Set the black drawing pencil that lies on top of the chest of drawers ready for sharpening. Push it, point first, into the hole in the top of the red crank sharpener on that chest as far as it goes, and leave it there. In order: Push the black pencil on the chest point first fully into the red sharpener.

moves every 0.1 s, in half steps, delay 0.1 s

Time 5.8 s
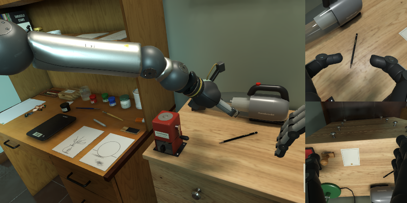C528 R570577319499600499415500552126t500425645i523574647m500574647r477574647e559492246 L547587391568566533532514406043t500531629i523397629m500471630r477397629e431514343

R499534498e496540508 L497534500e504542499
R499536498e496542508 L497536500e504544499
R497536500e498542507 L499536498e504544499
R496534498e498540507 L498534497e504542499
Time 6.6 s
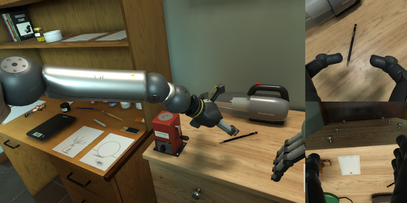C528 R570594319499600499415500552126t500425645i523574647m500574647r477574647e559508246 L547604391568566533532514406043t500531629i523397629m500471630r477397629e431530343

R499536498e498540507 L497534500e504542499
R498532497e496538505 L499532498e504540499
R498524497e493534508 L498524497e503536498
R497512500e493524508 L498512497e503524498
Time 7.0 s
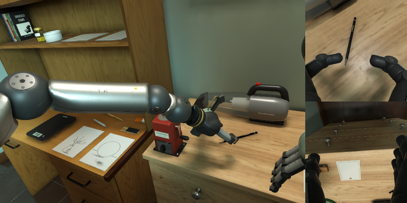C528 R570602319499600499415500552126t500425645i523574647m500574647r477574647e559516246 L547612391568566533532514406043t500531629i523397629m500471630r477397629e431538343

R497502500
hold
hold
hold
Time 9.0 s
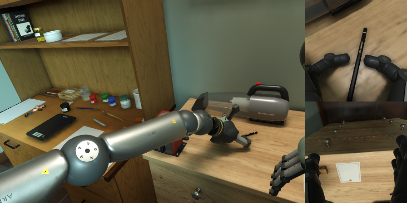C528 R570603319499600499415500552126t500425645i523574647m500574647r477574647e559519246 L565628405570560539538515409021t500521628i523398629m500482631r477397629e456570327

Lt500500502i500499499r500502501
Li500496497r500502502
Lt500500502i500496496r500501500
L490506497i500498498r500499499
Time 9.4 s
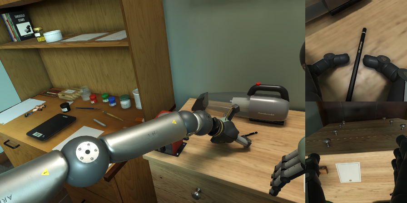C528 R570603319499600499415500552126t500425645i523574647m500574647r477574647e559519246 L565628405570560539538514409021t500520628i523400631m500482631r477398630e456571327

L490504497t500498501m500502500
L492504499t500495501m500505500
Lt500495500
Lm500505500
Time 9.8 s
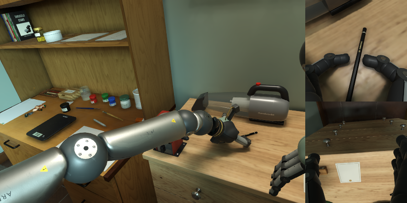C528 R570604319499600499415500552126t500425645i523574647m500574647r477574647e559519246 L564628405570560539538515409018t500518629i523397629m500483631r477399631e455569328

Lt500497500m500505500
Lt500497500m500505500
Lt500497500m500505500
Lt500496500m500505500
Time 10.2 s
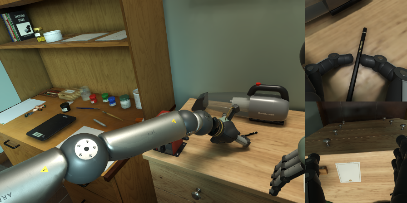C528 R570603319499600499415500552126t500425645i523574647m500574647r477574647e559519246 L564628405570560539538515409008t500515629i523397629m500489631r477399631e456569328

Lt500496500m500505500
Lt500496500m500504500
L492500496t500500499m500502499
L487496493498502501500t500498498i500503502m500506496r500500499
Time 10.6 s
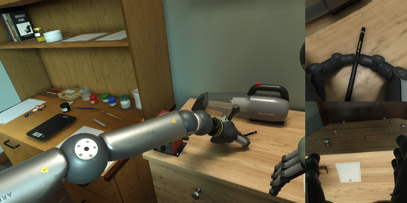C528 R570603319499600499415500552126t500425645i523574647m500574647r477574647e559519246 L564628405570560539538515409002t500512629i523397629m500492632r477399631e456569328

L481490485498502504500t500496496i500506505m500510493r500503502
L473488475495504506500t500494496i500506505m500510493r500506505
L464492467493508510500i500506505m500510494r500506505
L457496460491510515500i500506505m500509495r500505504
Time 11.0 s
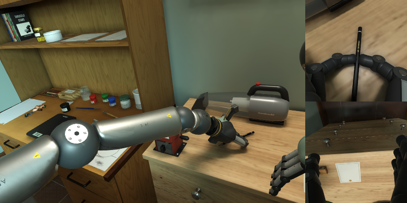C528 R570604319499600499415500552126t500425645i523574647m500574647r477574647e559519246 L561627402568563537536515408002t500513629i523402633m500493630r477405635e450562333

L454498457491510517500t500495497i500507505m500507496r500504503
L453498455490510523500t500494497i500507504m500508496
L456500456488510527500t500493496i500507504m500509495r500503502
L458500459488508527500i500507504m500510494
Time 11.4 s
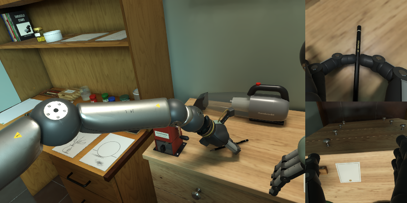C528 R570603319499600499415500552126t500425645i523574647m500574647r477574647e559519246 L552627393561574528527513405002t500513629i523410638m500493631r477408638e443551338

L459500461488508527500i500507504
L462502464488508530500i500507504
L464502467488508530500t500493496i500507503m500510494r500503502
L468502469488506530500
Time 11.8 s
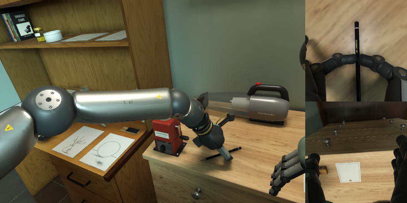C528 R570603319499600499415500552126t500425645i523574647m500574647r477574647e559519246 L542628383543589516518509402001t500512629i523418643m500494630r477408638e447543334

L470504470488506530500
L471506472488506530500
L473504475489504529500
L480504480491502525500e561560448
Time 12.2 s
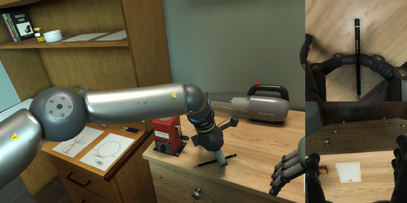C528 R570604319499600499415500552126t500425645i523574647m500574647r477574647e559519246 L537628378525596509512506401000t500513630i523422645m500495629r477407637e454544327

L486502485493502513500t500494496m500504498r500503502e550574457
L493502488t500499500m500499501r500501500e526550478
Lt500502501m500497501r500499499e510524493
L494504495t500503501m500497501r500500501
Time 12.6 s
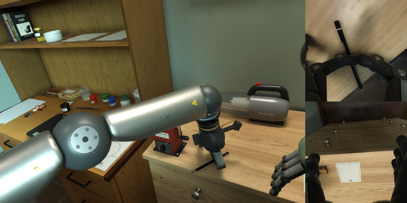C528 R571604319499600499415500552126t500425645i523574647m500574647r477574647e559519246 L534628375514599505510503401000t500511629i523420644m500497628r477407637e463553319

Lm500497501r500498499
Lt500503500r500500501
Lt500505500i500502501m500495501
Lt500507499i500495497m500491501r500499499
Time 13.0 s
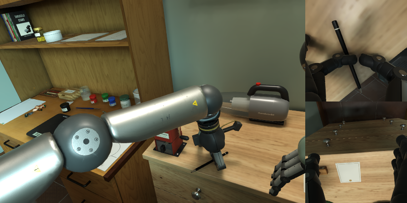C528 R570604319499600499415500552126t500425645i523574647m500574647r477574647e559519246 L534628375514599504510503401003t500514630i523419643m500494629r477406636e463553319

Lt500507499i500488493m500489501r500496496
Lt500504499i500485491m500491501r500494495
Li500482488r500493495
Lm500495502r500494495
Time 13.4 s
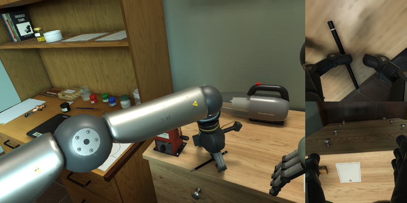C528 R570604319499600499415500552126t500425645i523574647m500574647r477574647e559519246 L534628375514599504510503401018t500521629i523407636m500485629r477402632e463554319

L493500498500500500500m500495502
hold
L494502499t500499500m500495502r500498498
L494508499
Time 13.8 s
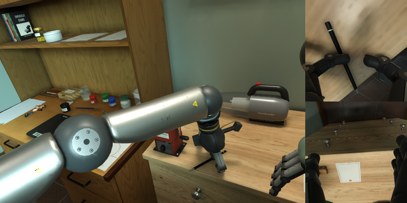C528 R570604319499600499415500552126t500425645i523574647m500574647r477574647e559519246 L534628375514599504510503401021t500521629i523397629m500483630r477399631e463554319

L496512498e498506504
Lm500495503e498506504
Lm500494504
Lm500494505
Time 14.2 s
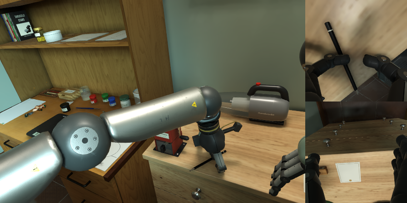C528 R570603319499600499415500552126t500425645i523574647m500574647r477574647e559519246 L534629375514599505510503401020t500520629i523397629m500483628r477399631e463553320

L495510496m500494506
Lm500493506
hold
L494506499m500493506
L494490499499496498500m500492507e495490506
L495476504499492496500e486472511
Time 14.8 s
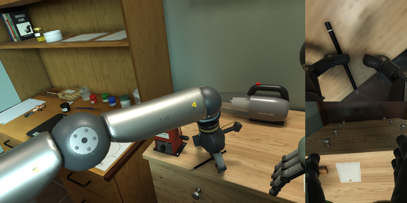C528 R570603319499600499415500552126t500425645i523574647m500574647r477574647e559519246 L534629375514599505510503401020t500520629i523397629m500483629r477399631e463553320

L496468511501482492500m500496503e479466519
L498470517504474489500m500503497e479472519
L501482522505472486500m500505496e484492515
L504498525505474486500m500505496e491512512
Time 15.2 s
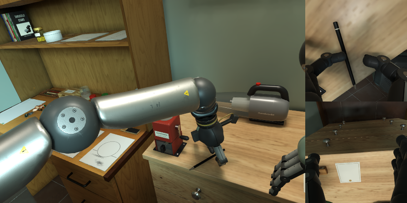C528 R570604319499600499415500552126t500425645i523574647m500574647r477574647e559519246 L534623378518598508523504403026t500520629i523397629m500476635r477399631e458545323

L501518522504480492500
L501528514504488495500
L499528506
L496520501
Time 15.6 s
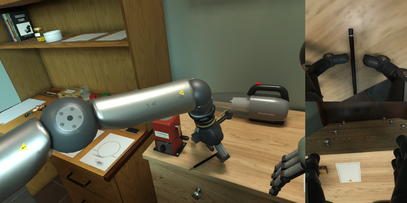C528 R571604319499600499415500552126t500425645i523574647m500574647r477574647e559519246 L536627383523596514538504408021t500520629i523397629m500481631r477399631e457548325

L495514496
L495508496r500498498
L496508498
Lt500502500m500502499
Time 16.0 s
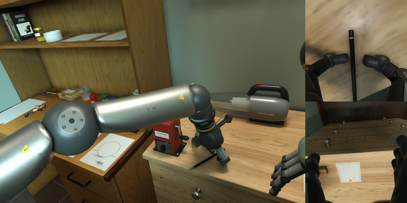C528 R570603319499600499415500552126t500425645i523574647m500574647r477574647e559519246 L536629383523596515538505408021t500519628i523397629m500481631r477399630e457549326

Lt500499500i500502502m500505498r500501500
Li500506505m500507497r500505504
L494506499t500501502i500504504m500499501r500502502
L492504503i500499499r500498498
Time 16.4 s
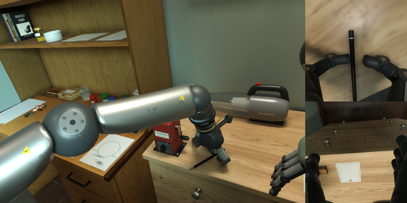C528 R570604319499600499415500552126t500425645i523574647m500574647r477574647e559519246 L536629383523596515538505408017t500519627i523399630m500485629r477399631e457550325

L491502505t500499502m500500502
Lt500496501m500504500
Lt500495501i500498498m500505500r500498498
Lt500495501m500505500
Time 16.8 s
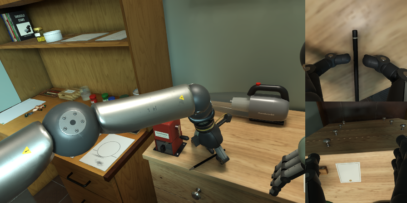C528 R570604319499600499415500552126t500425645i523574647m500574647r477574647e559519246 L536629384523596515538505408015t500518628i523398630m500486630r477400631e457550326

Lm500505500
Lt500497501m500505500
Lt500497501m500505500
Lt500497500m500505500
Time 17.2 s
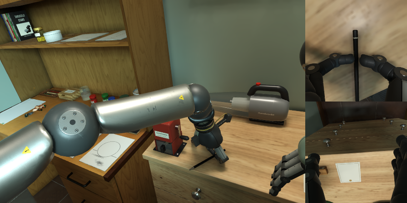C528 R570604319499600499415500552126t500425645i523574647m500574647r477574647e559519246 L536629384523596515538505408006t500514629i523397629m500490630r477400631e457550326

Lt500496500m500504500
Lt500501500m500501499
Lt500498499i500503502m500505497r500499499
Lt500496497i500506505m500508494r500503502
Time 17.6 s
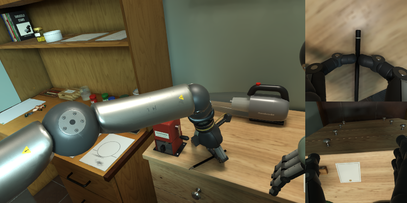C528 R570603319499600499415500552126t500425645i523574647m500574647r477574647e559519246 L536629384523596515538505408002t500512629i523397629m500493631r477400631e457550326

L494500499t500495497i500506505m500510494r500506505
L494494499t500494497i500506505r500508506
L496486498i500506505m500510494r500508506
L496480495i500507505r500507505
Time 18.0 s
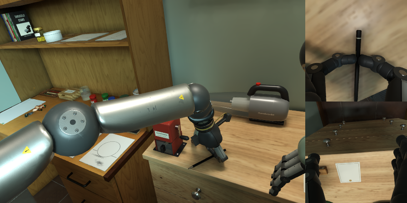C528 R570604319499600499415500552126t500425645i523574647m500574647r477574647e559519246 L535629385523596515538506408001t500512628i523403634m500494630r477403634e457550326

L496476495i500507504r500504503
L495474496t500497498i500507504m500506496
L494472499t500498499i500507504m500504497
L494472499i500506503r500497498
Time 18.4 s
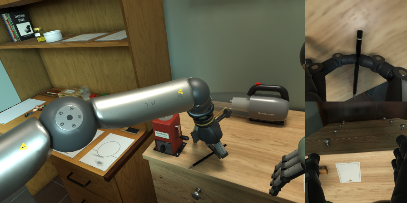C528 R570604319499600499415500552126t500425645i523574647m500574647r477574647e559519246 L536624384523596515538505408000t500512628i523412639m500494630r477412641e456547325

L495474496r500497498
L495478496i500502501m500504498
L496482498
hold
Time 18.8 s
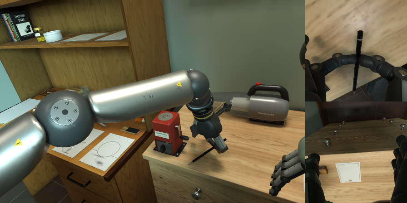C528 R570604319499600499415500552126t500425645i523574647m500574647r477574647e559519246 L535619384523596514538505408001t500512628i523417642m500494630r477409639e456544325

hold
hold
Li500499500r500499499
hold
L492498496
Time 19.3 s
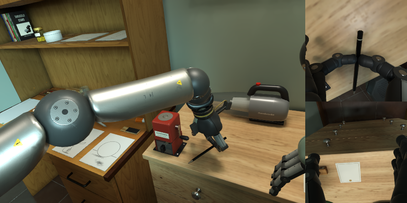C528 R570604319499600499415500552126t500425645i523574647m500574647r477574647e559519246 L536618384523596514538505408001t500512628i523417642m500494630r477409638e456543325

hold
hold
hold
L498482504502500493500t500497499i500499499m500506497
